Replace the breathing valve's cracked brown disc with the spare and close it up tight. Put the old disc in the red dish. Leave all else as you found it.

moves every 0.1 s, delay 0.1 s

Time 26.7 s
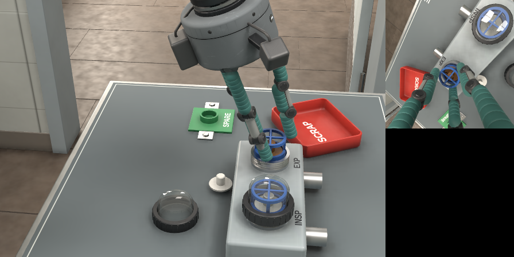C532 R523603411532595506469516406040e454501388

R499483501500499500500
R497483503500498500500
R486489510500496500500
R474498519500494500500
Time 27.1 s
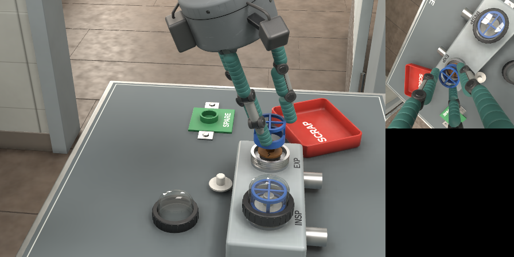C532 R522596412532594507471517406039e448499387

R465509525500492500500
R463518526500490501500
R467528524500489501500
R473534519500490501500
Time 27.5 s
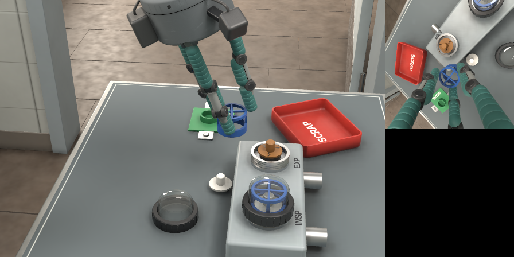C532 R509599421532594510482516403039e443498388

R481534513500492501500
R490529507501494501500
R496521502501496501500
R499513500
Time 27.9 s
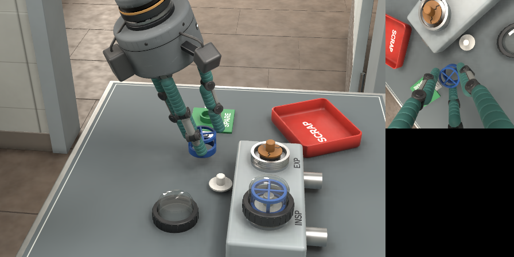C532 R500614427529595514494516401039e448499394

R500506500
R500503500500500500514
hold
R500500499
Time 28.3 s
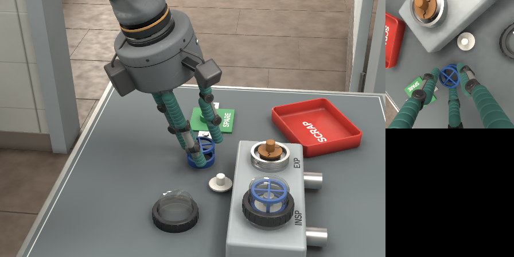C532 R500617427529595515495517402043e450500395

hold
R500499500
hold
hold
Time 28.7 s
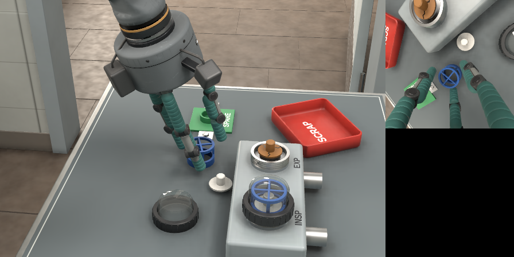C532 R500616427529595515495517402054e450500395

hold
hold
R500492500
R500485500500501500500
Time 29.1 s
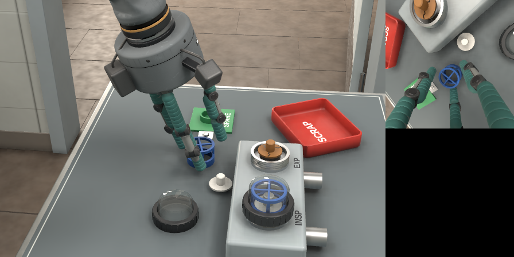C532 R500615427529595515495517402054e449500394

R501483499501505500500
R503486498502510501500
R506488497503514501500
R507490496504517501469
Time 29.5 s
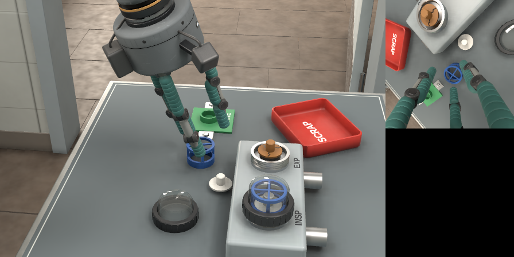C532 R501609426530595514485519403054e445498392

R508491494505518501500
R509492493505518502500
R509492493504518502500e501500495
R509493494504518502500
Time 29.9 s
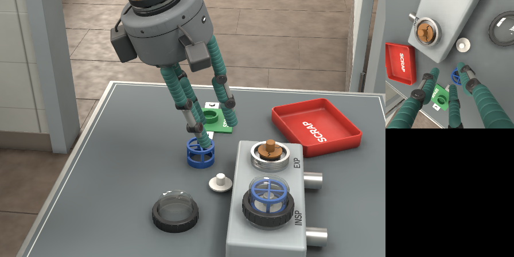C532 R505605424531594512456525413033e444498390

R509493493504518501500
R510493493505519501500
R510493494505518501500
R510494493504518501500
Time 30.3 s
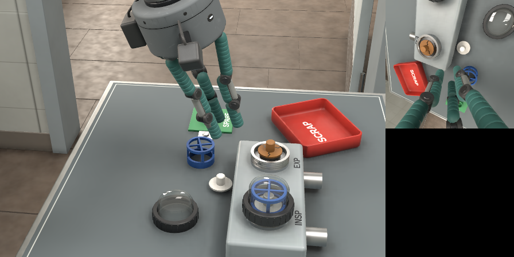C532 R509602421531594510437529428023e445498389

R510494493504518501500
R510494494504518502500
R510494493504518502500
R510495493505518501500
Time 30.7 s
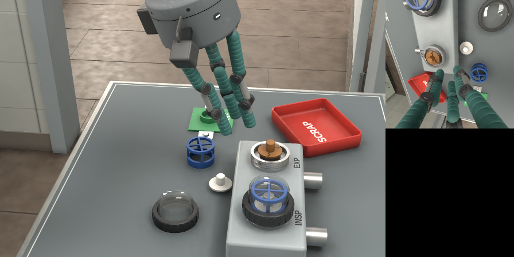C532 R513600418531595507419530449023e446498390

R510495493505518501500
R510495493504518501500
R511496493504518501500
R511497492504518501500
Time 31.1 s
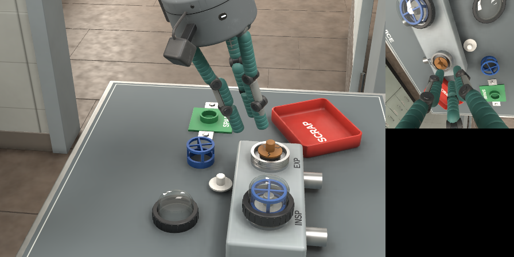C532 R518598415531595505408531475023e448498390

R511498492504518501500
R510499492504518502500
R509502494504516501500
R506505496503513501500
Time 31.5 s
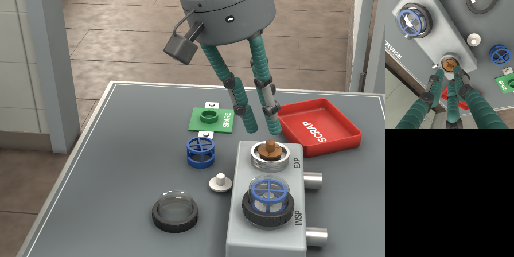C532 R522597412529596503404529502023e451499391

R503503498502508500500
hold
hold
R500507500
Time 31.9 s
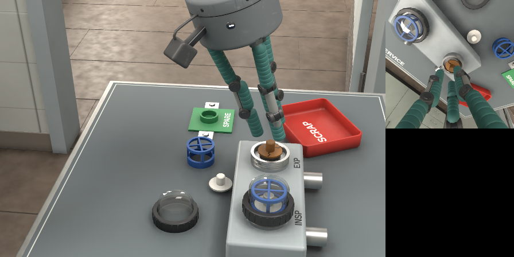C532 R523598411529596503405529513023e453499392

R500513501
R500513501
R499510501500500500486
R500506500
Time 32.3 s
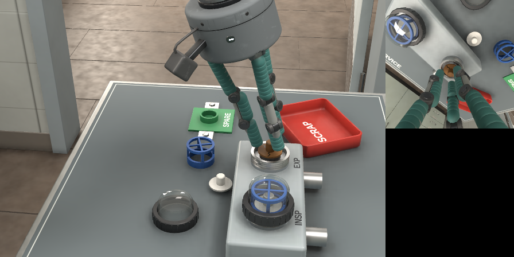C532 R523603412529596503405529512023e455500392

hold
hold
R500500500
hold
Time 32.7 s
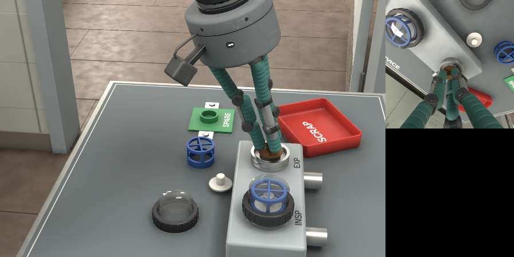C532 R523604412529596503405529512012e455500393

R500500500500499500496
hold
R500500500500500500500
hold
hold
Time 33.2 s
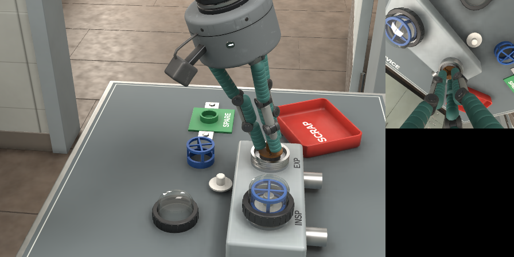C532 R523604412529596503405529512012e455500393

R500494500
R502489503
R510488515500498500500
R519491528500496500500
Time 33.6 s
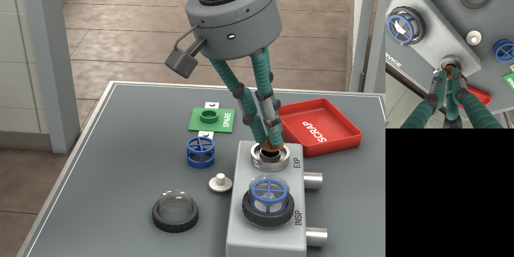C532 R525600414529596503405529511012e455500394

R526498539500495500500
R530503545500494500500
R530508546500494499500
R530512544500494499500
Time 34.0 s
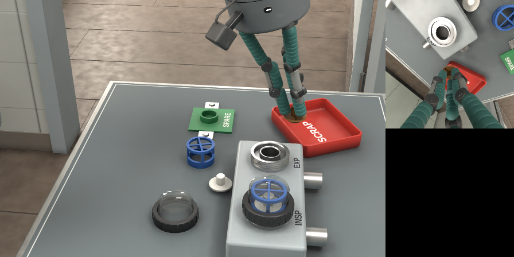C532 R535600430528596505404528504012e463504402

R526515538500494499500
R521517530501495499500
R513515519501497498500
R506512508501498498500
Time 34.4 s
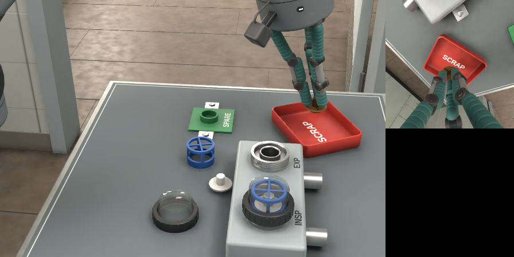C532 R544607445527596507404528497012e475513414

R502506502
hold
hold
R500509500
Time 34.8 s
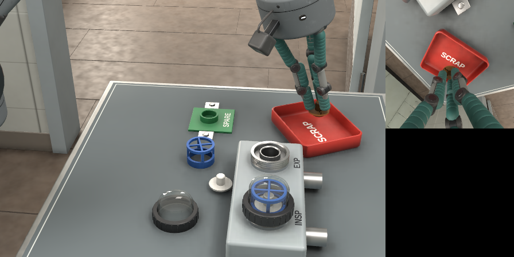C532 R545609446529595508404529496012e476515415

R499517500
R500518500
R500513500
R500507500
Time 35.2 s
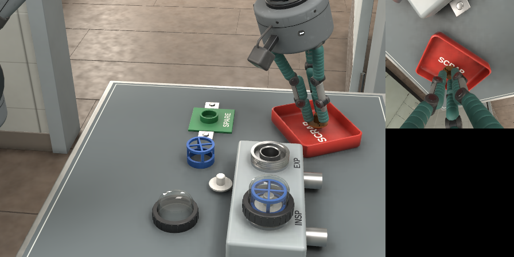C532 R545616446529595508404529496012e478517416

R499503500500500500511
hold
R500500500
hold
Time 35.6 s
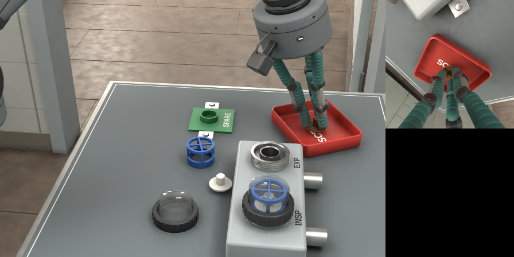C532 R545617446529595508404529496019e478517416

hold
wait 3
R500492500
R498483499
R492474494500501500500
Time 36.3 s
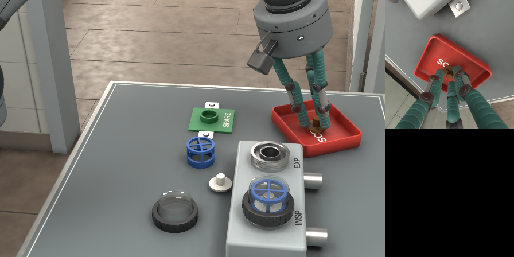C532 R545616446529596508404529496023e478517416

R485471487500503500497
R476475478500504501500
R467483472500504501500
R463490468500504501500
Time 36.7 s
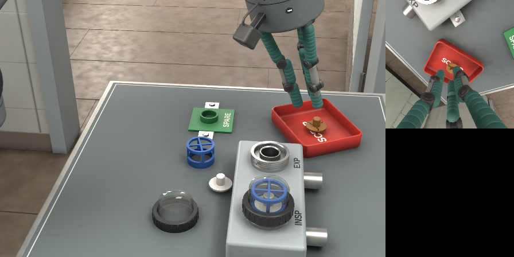C532 R539604441529595507404529499020e470509411

R462495468500504501500
R462500468500504501500
R462504467500504501500
R462508467500504501500
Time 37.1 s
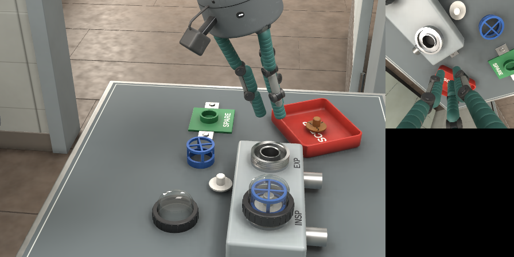C532 R524602427530595506404529505020e457501400

R464511469500504501500
R470514475499504501500
R478516481499503501500
R487515490
